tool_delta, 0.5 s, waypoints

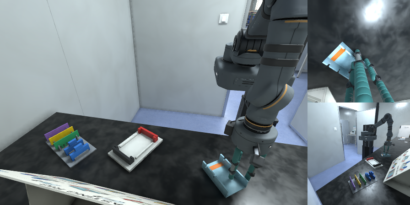R 268 478 332, 0 100 0, 93 0 37, 41. Base. Camera 505, -2 51 86, 100 4 0

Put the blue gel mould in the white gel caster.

R500500500500500500460
